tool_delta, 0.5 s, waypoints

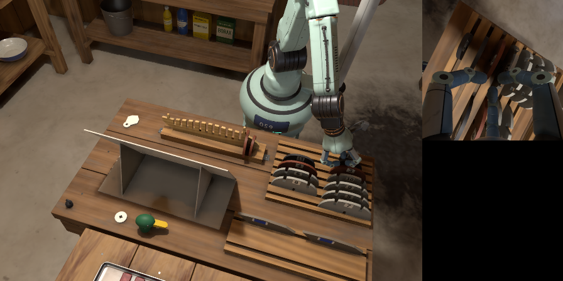R 444 927 675, 41 90 -13, -30 0 -95, 20, tips 0 -19 132, 15 9 132, -15 9 132. Base. Camera 1882, 1 77 63, 100 -2 0

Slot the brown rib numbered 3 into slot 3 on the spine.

R486500530500500500498t500502500i498499500m502499500 B500500500
